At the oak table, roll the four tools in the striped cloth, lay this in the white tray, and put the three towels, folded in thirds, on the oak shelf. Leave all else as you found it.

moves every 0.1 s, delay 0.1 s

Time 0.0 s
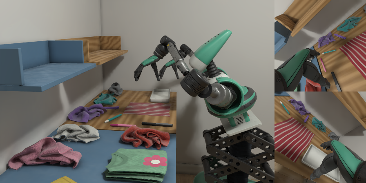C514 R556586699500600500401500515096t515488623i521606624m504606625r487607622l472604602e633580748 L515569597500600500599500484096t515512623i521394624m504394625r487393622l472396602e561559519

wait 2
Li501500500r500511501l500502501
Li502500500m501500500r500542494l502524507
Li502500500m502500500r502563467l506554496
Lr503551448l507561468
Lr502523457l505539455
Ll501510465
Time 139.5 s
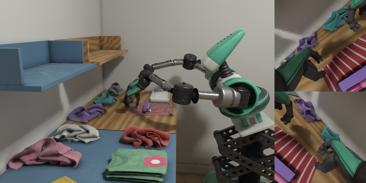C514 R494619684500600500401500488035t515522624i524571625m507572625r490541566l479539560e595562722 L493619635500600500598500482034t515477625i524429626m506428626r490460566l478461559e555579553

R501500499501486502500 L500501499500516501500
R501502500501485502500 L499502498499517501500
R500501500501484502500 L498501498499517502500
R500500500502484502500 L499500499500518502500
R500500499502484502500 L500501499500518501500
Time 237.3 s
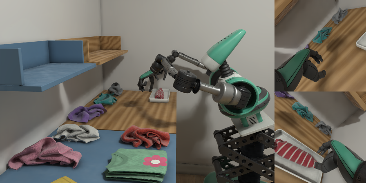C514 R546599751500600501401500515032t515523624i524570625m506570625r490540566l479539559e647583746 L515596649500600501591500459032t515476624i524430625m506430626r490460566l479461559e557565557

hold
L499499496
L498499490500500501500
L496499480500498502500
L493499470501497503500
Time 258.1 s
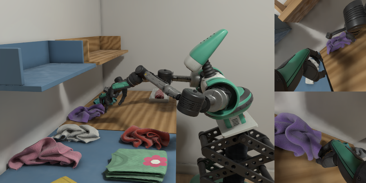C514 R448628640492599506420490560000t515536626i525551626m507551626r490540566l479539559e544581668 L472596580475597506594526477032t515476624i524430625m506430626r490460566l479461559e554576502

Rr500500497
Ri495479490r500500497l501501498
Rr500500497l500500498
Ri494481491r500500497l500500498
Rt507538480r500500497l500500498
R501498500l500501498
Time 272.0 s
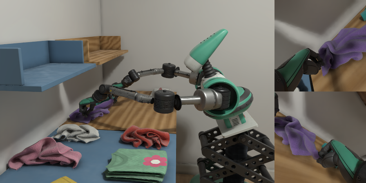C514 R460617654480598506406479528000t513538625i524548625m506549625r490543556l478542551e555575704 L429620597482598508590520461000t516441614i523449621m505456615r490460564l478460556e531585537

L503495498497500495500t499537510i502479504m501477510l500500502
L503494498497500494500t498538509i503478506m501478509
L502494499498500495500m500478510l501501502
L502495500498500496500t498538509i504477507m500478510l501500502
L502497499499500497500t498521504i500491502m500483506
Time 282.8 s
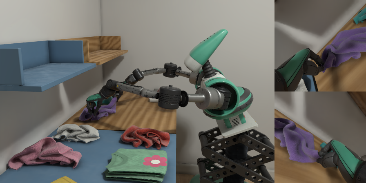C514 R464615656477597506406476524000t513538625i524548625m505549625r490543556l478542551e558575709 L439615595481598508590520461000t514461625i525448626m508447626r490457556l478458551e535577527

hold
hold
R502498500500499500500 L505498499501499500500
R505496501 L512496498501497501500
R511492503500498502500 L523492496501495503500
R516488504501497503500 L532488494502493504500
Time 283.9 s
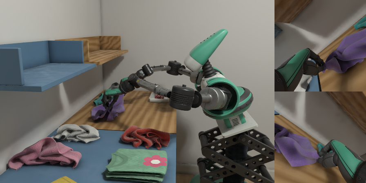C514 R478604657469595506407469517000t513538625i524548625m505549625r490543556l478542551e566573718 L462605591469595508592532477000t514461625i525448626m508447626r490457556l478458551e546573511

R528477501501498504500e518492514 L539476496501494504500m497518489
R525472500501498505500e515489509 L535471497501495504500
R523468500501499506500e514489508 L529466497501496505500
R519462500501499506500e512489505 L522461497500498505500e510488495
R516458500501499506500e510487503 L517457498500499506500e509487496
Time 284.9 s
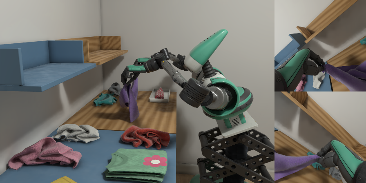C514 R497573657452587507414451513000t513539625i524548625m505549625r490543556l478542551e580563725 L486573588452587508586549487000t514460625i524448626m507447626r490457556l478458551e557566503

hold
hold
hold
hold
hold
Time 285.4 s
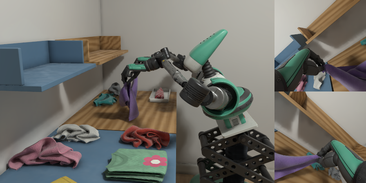C514 R497571657451587507414450513000t513539625i524548625m505549625r490543556l478542551e580562725 L486571588451587508586549487000t514460625i524448626m507447626r490457556l478458551e558566503

hold
hold
hold
hold
hold
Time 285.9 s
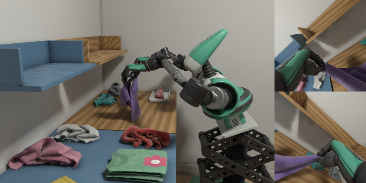C514 R497571657451587507414450513000t513539625i524548625m505549625r490543556l478542551e580562725 L486571588451587508586549487000t514460625i524448626m507447626r490457556l478458551e558566503

hold
hold
hold
hold
hold
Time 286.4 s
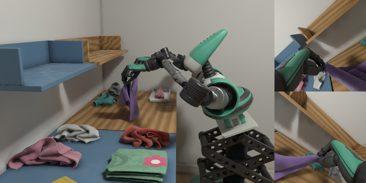C514 R497571657451587507414450513000t513539625i524548625m505549625r490543556l478542551e580562725 L486571588451587508586549487000t514460625i524448626m507447626r490457556l478458551e558566503

hold
hold
hold
hold
hold
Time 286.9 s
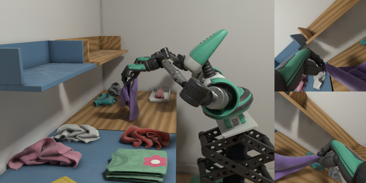C514 R497571657451587507414450513000t513539625i524548625m505549625r490543556l478542551e580562725 L486571588451587508586549487000t514460625i524448626m507447626r490457556l478458551e558566503

hold
hold
hold
hold
hold
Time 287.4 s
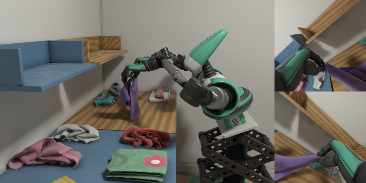C514 R497571657451587507414450513000t513539625i524548625m505549625r490543556l478542551e580562725 L486571588451587508586549487000t514460625i524448626m507447626r490457556l478458551e558566503

hold
hold
hold
hold
hold
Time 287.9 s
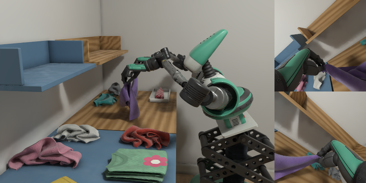C514 R497571657451587507414450513000t513539625i524548625m505549625r490543556l478542551e580562725 L486571588451587508586549487000t514460625i524448626m507447626r490457556l478458551e558566503

hold
hold
hold
hold
hold
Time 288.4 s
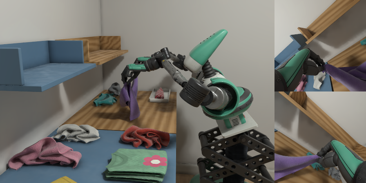C514 R497571657451587507414450513000t513539625i524548625m505549625r490543556l478542551e580562725 L486571588451587508586549487000t514460625i524448626m507447626r490457556l478458551e558566503

hold
hold
hold
hold
hold
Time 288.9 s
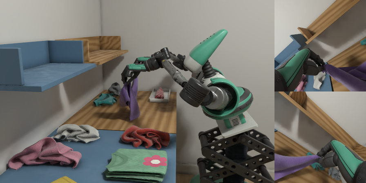C514 R497571657451587507414450513000t513539625i524548625m505549625r490543556l478542551e580562725 L486571588451587508586549487000t514460625i524448626m507447626r490457556l478458551e558566503

hold
R501497502500500501500 L501497499500500501500
R501494505501500502500 L501494498
R503488511501500503500 L500488497501500503500
R504484517501500504500 L500484496501500504500
R504482519501500504500 L501482496501500505500
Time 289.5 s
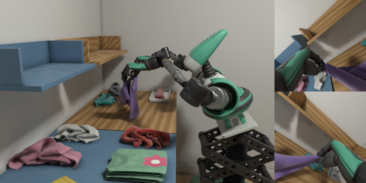C514 R497568660449586508415448512000t513539625i524548625m505549625r490543556l478542551e581563726 L486569587449586508585551487000t514460625i524448626m507447626r490457556l478458551e558565502

R504483519500500504500 L501483496500500505500
R503487514500500504500 L500487497500500504500
R501492508 L500492498
R500496503 L500496499
hold
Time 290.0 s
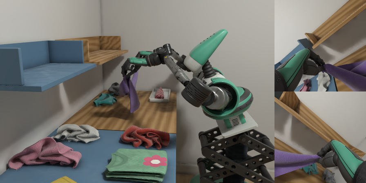C514 R498561668443582508419443512000t513539625i524549625m505549625r490543556l478542551e587564730 L486561586444582509581557487000t514460625i525448626m507447626r490457556l478458551e559565502

hold
hold
hold
hold
hold
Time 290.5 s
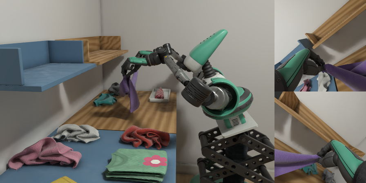C514 R498561668443582509419443512000t513539625i524549625m505549625r490543556l478542551e587564730 L486561586444582509581557488000t514460625i525448626m507447626r490457556l478458551e559565502

hold
hold
hold
hold
R503500502 L503500500
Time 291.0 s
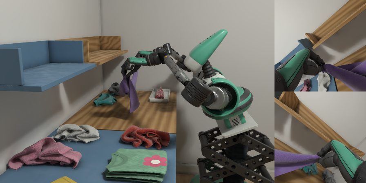C514 R498561668443582509419443512000t513539625i524549625m505549625r490543556l478542551e587564730 L486561586444582509581557488000t514460625i525448626m507447626r490457556l478458551e559565502

R506502505500500499500 L507502502500500499500
R513504511500500496500 L514504505500500497500
R518506516499500494500 L520505507499500495500
R522508520499500494500e524506511 L524506508499500493500e501492503
R524509521499500493500 L526508509499500492500e501491503
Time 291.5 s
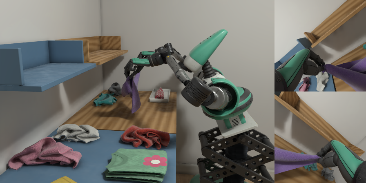C514 R503563672447585508416447513000t513539625i524548625m505549625r490543556l478542551e592566733 L491563587447584508583554487000t514460625i525448626m507447626r490457556l478458551e559564502

R525509522499500492500 L526509510499500493500
R524509521499500492500 L526509509499500493500
R522508520499500493500 L525508509499500493500
R520507518499500494500 L522507508499500493500e493498506
R515505513499500495500 L516505505499500495500e493501505
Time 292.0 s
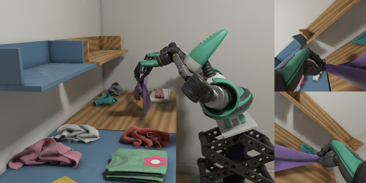C514 R515568682457590507411457513000t513538625i524548625m505549625r490543556l478542551e605572738 L504567591457590507589543487000t514461625i524448626m507447626r490457556l478458551e559561504

R509503508500500497500 L509503503499500497500
L504502501
hold
hold
hold
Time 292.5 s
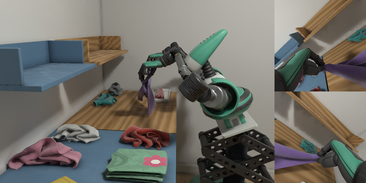C514 R520570687462593506409462514000t513538625i524548625m505549625r490543556l478542551e610574739 L510570593463593506592538486000t514461625i524448626m507447626r490457556l478458551e557561505

L500499500
hold
hold
hold
hold
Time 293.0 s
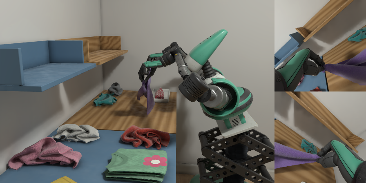C514 R520570687463593506409462514000t513538625i524548625m505549625r490543556l478542551e609574739 L510570593463593506592538486000t514461625i524448626m507447626r490457556l478458551e557561505

hold
hold
hold
hold
hold
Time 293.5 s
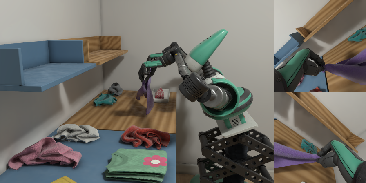C514 R520570687463593506409462514000t513538625i524548625m505549625r490543556l478542551e609574739 L510570593463593506592538486000t514461625i524448626m507447626r490457556l478458551e557561505

hold
hold
hold
hold
hold
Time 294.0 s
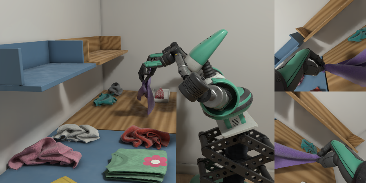C514 R520570687463593506409462514000t513538625i524548625m505549625r490543556l478542551e609574739 L510570593463593506592538486000t514461625i524448626m507447626r490457556l478458551e557561505

hold
hold
hold
hold
hold
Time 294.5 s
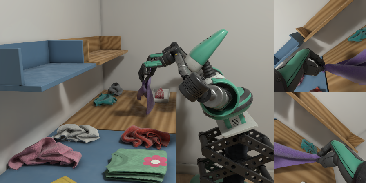C514 R520570687463593506409462514000t513538625i524548625m505549625r490543556l478542551e609574739 L510570593463593506592538486000t514461625i524448626m507447626r490457556l478458551e557561505

hold
hold
hold
hold
hold
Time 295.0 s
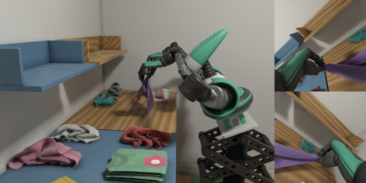C514 R520570687463593506409462514000t513538625i524548625m505549625r490543556l478542551e609574739 L510570593463593506592538486000t514461625i524448626m507447626r490457556l478458551e557561505

hold
hold
hold
hold
hold
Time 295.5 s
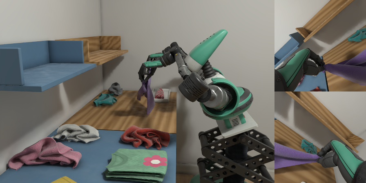C514 R520570687463593506409462514000t513538625i524548625m505549625r490543556l478542551e609574739 L510570593463593506592538486000t514461625i524448626m507447626r490457556l478458551e557561505

hold
hold
hold
hold
hold
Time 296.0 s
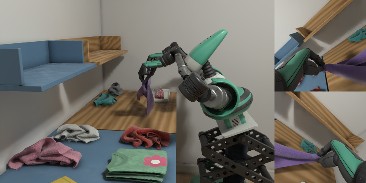C514 R520570687463593506409462514000t513538625i524548625m505549625r490543556l478542551e609574739 L510570593463593506592538486000t514461625i524448626m507447626r490457556l478458551e557561505

R499500500 L500500500
R498502500 L499502500
R496506500500500499500 L497506500500500499500
R492513501499500498500 L493513499
R487519502499500498500 L488519499500500498500
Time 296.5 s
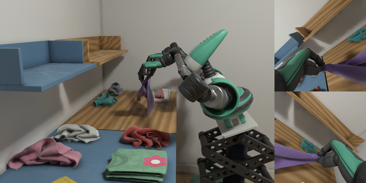C514 R519571687463593506408462514000t513538625i524548625m505549625r490543556l478542551e609574739 L509571593463593506592537486000t514461625i524448626m507447626r490457556l478458551e557561505

R483523502500500498500 L484524499500500497500
R480524502500500497500 L482525499499500497500
R479525501499500497500 L482525499499500497500
R479525501499500497500 L481525500500500497500i494519491
R479525501500500497500e489499498 L481525499500500497500e497507501
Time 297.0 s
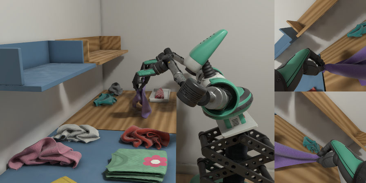C514 R510583687468595505407467514000t513538625i524548625m505549625r490543556l478542551e605576739 L501583593468595505593533486000t514461625i524448626m507447626r490457556l478458551e555567505

R478525501500500497500 L481526499499500497500e496506501
R478523501499500497500 L481525499499500497500e495507502
R478524501499500497500 L480525499500500497500e494508503
R477525501499500497500 L478524500500500497500
R476522501500500497500 L476521500499500497500
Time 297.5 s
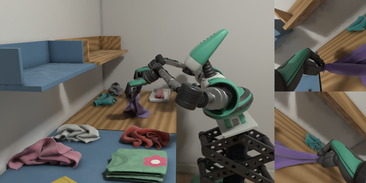C514 R499596688474596504405474514000t513538625i524548625m505549625r490543556l478542551e598576737 L491596593474596504595527486000t514461625i525448626m507447626r490457556l478458551e552571506

R476521501500500497500 L476520500499500497500
R475521500500500497500 L475521499500500497500
R475521500499500497500 L475521500500500497500
R475521501499500497500 L474520500499500497500
R475521501499500497500e481500491 L474520500499500497500e490502512
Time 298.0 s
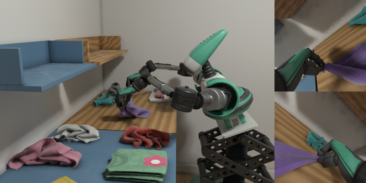C514 R487607688479598503403479514000t513538625i524548625m505549625r490543556l478542551e588578734 L479607593479598504597521485000t514461625i525448626m507447626r490457556l478458551e547574509

R475520501500500497500 L475520499500500497500
R477518501500500498500 L477517500500500498500
R480518501500501498500 L480517500500500498500
R485512501 L485511500500500498500
R491507500500500499500 L492506500
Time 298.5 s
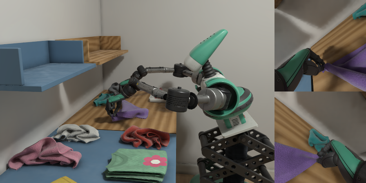C514 R474619689486599502402486515000t513538625i524548625m505549625r490543556l478542551e578579729 L465618593485599503598515485000t514461625i525448626m507447626r490457556l478458551e542577515

L497501500
hold
hold
hold
hold
Rt506537481
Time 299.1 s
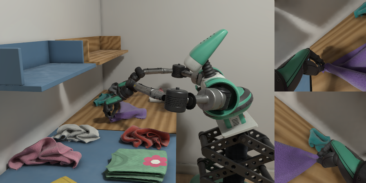C514 R471621689487599502402486515000t513538625i524548625m505549625r490543556l478542551e576580727 L463620593486599503598514485000t514461625i525449626m506447626r490457556l478458551e541578516

Rt505526488i497491496m500492494r500499502l500500501
Rt503503497i500509501m501509499r500499504l500499503
Rt502486500i500519501m500520500r500496507l501498507
Rt501481500i499520499m499522500r500498507
Rt500481501i499518499m499517501r500499505
Rt500492500i500508499m500506500r500501503l500500502
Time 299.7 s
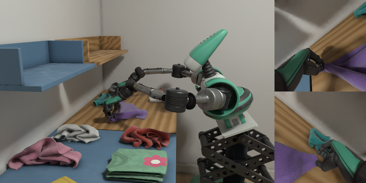C514 R472621689487599502402486515028t515526624i524567625m506569625r490540564l479539558e576580727 L463620593486599503598514485000t514461625i525449626m506447626r490457556l478458551e541578516

Rt500499500i500502500r500500502
Rm500498500
R500499500
Ri500499500m500499500
R500498500
R500497500
hold
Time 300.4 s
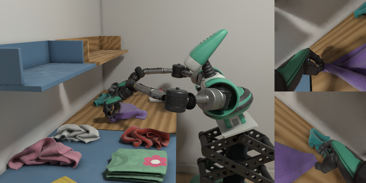C514 R471621689487599502402486515034t515522624i524571625m506571625r490540566l479539559e576580727 L463620593486599503598514485000t514461625i525449626m506447626r490457556l478458551e541578516

hold
hold
R501495499
R503489499499500499500
R506481495499500498500
R509476491500500498500
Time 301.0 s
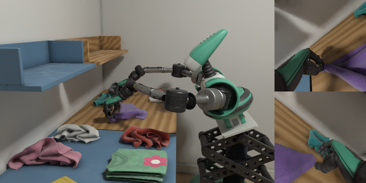C514 R472617689488599501402487515034t515522624i524571625m506571625r490540566l479539559e576579727 L463620593486599503598514485000t514461625i525449626m506447626r490457556l478458551e541578516

R515478481500500498500
R520484473500500497500e500489498
R524489466e499488497
R525491464500500498500
R526493463500500498500
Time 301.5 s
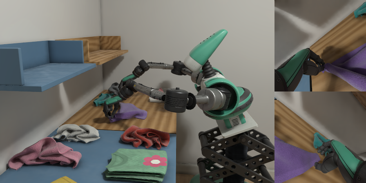C514 R482609676491600501402491515034t515522624i524571625m506571625r490540566l479539559e576574726 L463620593486599503598514485000t514461625i525449626m506447626r490457556l478458551e541578516

R526493463499500498500
R526493463499500498500
R525494463500499498500
R525497462500498497500e489490488
R524500461500498497500e488489486
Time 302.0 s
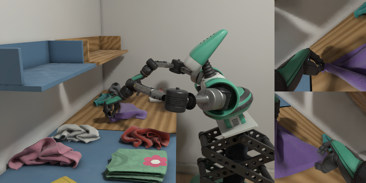C514 R495605656494600501401494515034t515522624i524571625m506571625r490540566l479539559e572570723 L463620593486599503598514485000t514461625i525449626m506447626r490457556l478458551e541578516

R524502461500498498500
R524503461500497498500
R523505461500497498500
R522504462499497498500
R521504464499497498500e486494480
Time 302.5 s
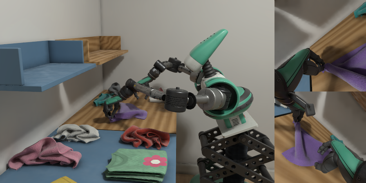C514 R506607638497600501401497511034t515522624i524571625m506571625r490540566l479539559e565566714 L463620593486599503598514485000t514461625i525449626m506447626r490457556l478458551e541577516

R520503468500497498500e488491480
R515502477e491495485
R508502486500499499500e494499491
R503499494
hold
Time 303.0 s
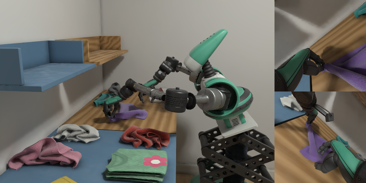C514 R515608623500600500400500507034t515522624i524571625m506571625r490540566l479539559e559564705 L463619593486599503598514485000t514461625i525449626m506447626r490457556l478458551e541577516

hold
R500500500
R500500499t500502500i500498500m500498500
R499503497499502501500t500505500i500499500
R497506493499505501500t501515497i499493499m500493498r500501498l500500498
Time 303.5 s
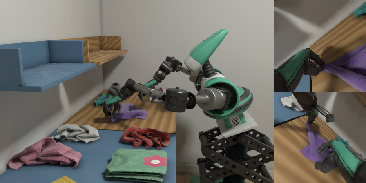C514 R515608623500600500400500507032t515523624i524570625m506570625r490540566l479539559e559564705 L463620593486599503598514485000t514461625i525449626m507447626r490457556l478458551e541577516

R494510488499509501500t500503500i500499500m500499500r500501500l500499500
R492514485499512501500t500497501r500500501
R491515483498513501500
R491515483498514501500
R491516484498513501500
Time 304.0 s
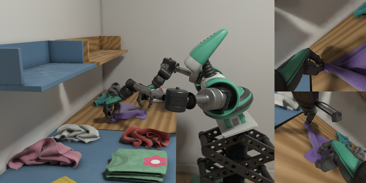C514 R511615616498600497403499525028t515526625i524569625m506569625r490540566l478538559e554565696 L463620593486599503598514485000t514461625i525449626m507447626r490457556l478458551e541577516

R491516485498512502500
R492518489499508501500e493504482
R493520493500504501500
R494517497
R496512499
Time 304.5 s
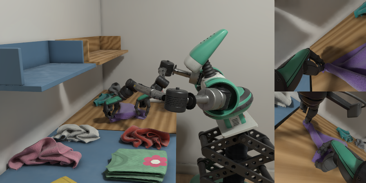C514 R507624610496600496408498540029t515525625i524569625m506569625r490540566l478538559e549568685 L463620593486599503598514485000t514461625i525449626m507447626r490457556l478458551e541577516

R498506500499500500500
R500502500
hold
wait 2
R500501500
R500503500
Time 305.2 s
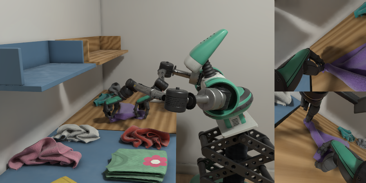C514 R506627610496600495408498540029t515525625i524569625m506569625r490540566l478538559e548570685 L463620593486599503598514485000t514461625i525449626m506447626r490457556l478458551e541577516

hold
hold
Rm501501501
hold
hold
R500501500
R500502500
Rm500501501
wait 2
R501502499502500501500t500507499i500496500m500495500
R501502499503500503500
